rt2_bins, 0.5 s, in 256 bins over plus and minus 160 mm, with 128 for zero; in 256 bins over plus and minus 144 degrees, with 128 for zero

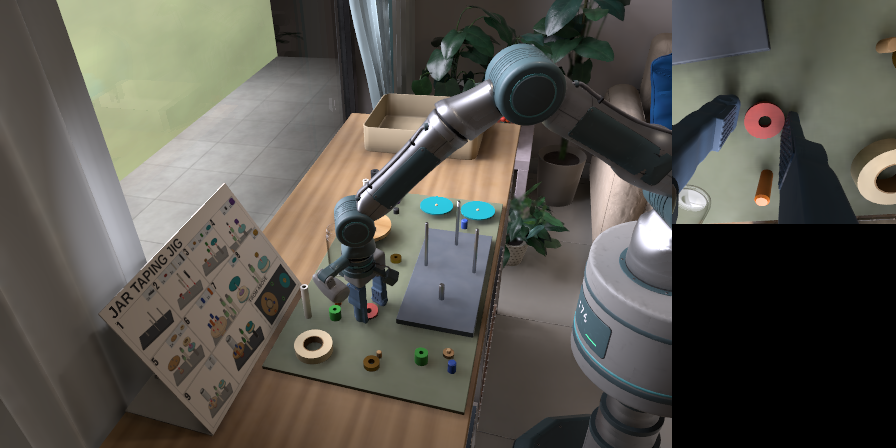R 649 -24 22, -2 -3 -100, 72 69 -3, 46. Base. Camera 677 841 856, 1 -82 -57, -100 4 -8

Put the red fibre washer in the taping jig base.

0 128 128 133 128 128 128 166 128 128 128
